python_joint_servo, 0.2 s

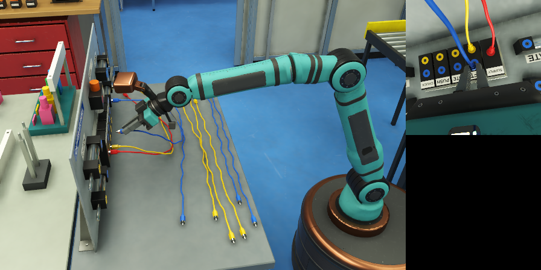R joints -13 18 81 5 26 -5, 996 230 1016, 79 22 -58, -27 96 0, 14. Camera 617 1256 1803, 9 -79 -61, -99 -11 0
arm.servo_j([-0.233, 0.318, 1.410, 0.079, 0.455, -0.091])
arm.gripper.move(0.014)

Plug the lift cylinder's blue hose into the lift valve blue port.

arm.servo_j([-0.233, 0.354, 1.387, 0.080, 0.441, -0.093])
arm.gripper.move(0.000)
